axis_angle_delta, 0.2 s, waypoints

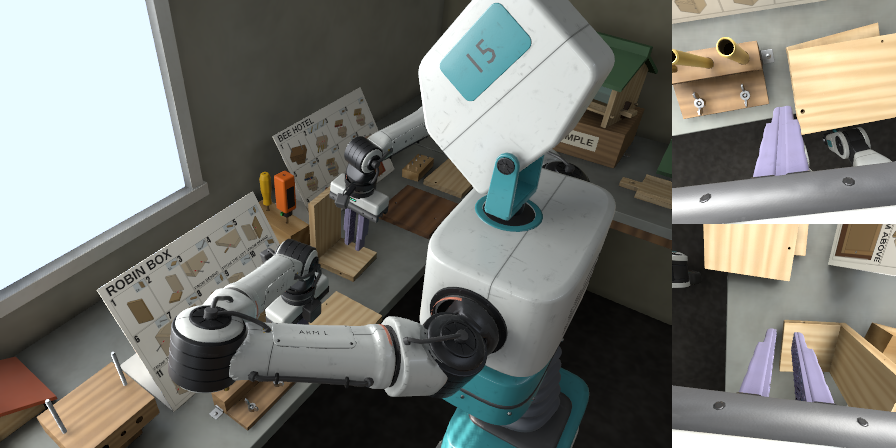R 443 -130 167, 12 -7 -99, 99 -3 12, 20. L 386 154 121, 12 -11 -99, -5 -99 10, 0. Base. Camera -112 703 985, 47 -64 -61, -81 -58 -1

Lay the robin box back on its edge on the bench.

right position: 7.2 -3.0 6.3; rotation: -0.71 0.68 0.17 5.5; gripper: 5.0
left position: 0.0 0.0 0.0; rotation: 0.05 0.93 -0.37 0.6; gripper: 0.0
base: 0.1 0.0 0.0
